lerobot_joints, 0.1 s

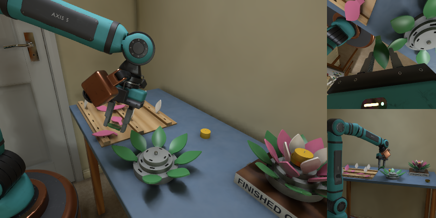R joints 37 -4 115 -13 88 103, 398 -319 121, -39 0 -92, 63 -73 -27, 41. Camera 204 -792 406, 56 71 -42, 79 -61 2
{"j1.pos": 37.1, "j2.pos": -4.4, "j3.pos": 114.8, "j4.pos": -13.3, "j5.pos": 88.2, "j6.pos": 102.6, "grip.pos": 38}

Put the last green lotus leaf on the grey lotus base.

{"j1.pos": 42.6, "j2.pos": -1.9, "j3.pos": 112.6, "j4.pos": -15.1, "j5.pos": 85.2, "j6.pos": 122.9, "grip.pos": 35}
